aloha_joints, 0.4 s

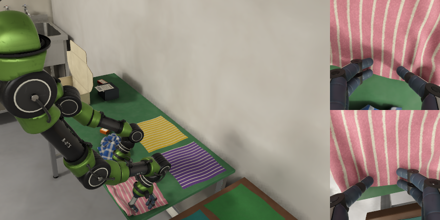R joints -5 19 51 9 -108 14, 486 -167 17, 3 0 -100, 99 -14 3, 41, tips 0 -30 145, 12 29 147, -12 29 146. L joints -18 34 27 10 -97 14, 514 61 18, 4 0 -100, -100 4 -4, 42, tips 0 30 145, 12 -29 147, -12 -29 147. Torso joints 842. Base. Camera -47 -890 1071, 55 66 -52, 80 -60 9
[-0.316, 0.587, 0.476, 0.174, -1.702, 0.243, 0.33, 0.000, 0.030, 0.145, 0.012, -0.029, 0.147, -0.012, -0.029, 0.147, -0.094, 0.334, 0.899, 0.157, -1.878, 0.236, 0.33, 0.000, -0.030, 0.145, 0.012, 0.029, 0.147, -0.012, 0.029, 0.146, 0.842, 0.000, 0.000, 0.000]

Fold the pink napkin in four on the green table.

[-0.316, 0.586, 0.475, 0.172, -1.694, 0.244, 0.26, 0.000, 0.025, 0.146, 0.012, -0.024, 0.147, -0.012, -0.023, 0.147, -0.094, 0.334, 0.893, 0.156, -1.867, 0.234, 0.26, 0.000, -0.025, 0.145, 0.012, 0.024, 0.147, -0.012, 0.024, 0.146, 0.842, 0.000, 0.000, 0.000]
